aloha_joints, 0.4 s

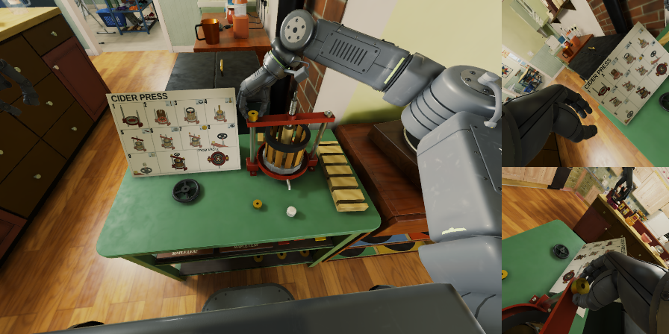R joints 98 32 -87 79 121 -71 -45, 550 -56 239, 0 0 -100, 0 100 0, 25, tips 13 20 105, 18 58 105, 3 57 105, -11 55 102, -24 58 92. L joints 121 80 -91 101 95 -81 11, 480 399 341, 0 -1 -100, -98 20 0, 20, tips 12 -23 105, 20 -55 106, 5 -56 105, -8 -33 56, -18 -33 50. Torso joints 616. Base. Head -6 52. Camera 128 -6 539, 62 -6 -78, -10 -99 0
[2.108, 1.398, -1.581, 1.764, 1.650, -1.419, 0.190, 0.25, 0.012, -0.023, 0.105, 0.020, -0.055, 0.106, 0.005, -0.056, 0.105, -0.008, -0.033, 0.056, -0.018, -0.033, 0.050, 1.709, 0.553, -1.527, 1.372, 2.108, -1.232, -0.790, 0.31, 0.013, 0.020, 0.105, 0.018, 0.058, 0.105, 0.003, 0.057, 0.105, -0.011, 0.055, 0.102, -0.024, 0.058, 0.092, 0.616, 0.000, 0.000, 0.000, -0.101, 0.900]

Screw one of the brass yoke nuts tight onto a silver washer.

[2.107, 1.398, -1.582, 1.763, 1.651, -1.418, 0.189, 0.25, 0.013, -0.023, 0.105, 0.020, -0.054, 0.106, 0.005, -0.056, 0.105, -0.009, -0.033, 0.056, -0.017, -0.033, 0.050, 1.712, 0.553, -1.530, 1.374, 2.105, -1.229, -0.771, 0.08, 0.015, 0.048, 0.095, 0.017, 0.042, 0.100, 0.003, 0.049, 0.103, -0.011, 0.052, 0.102, -0.024, 0.054, 0.091, 0.616, 0.000, 0.000, 0.000, -0.101, 0.900]
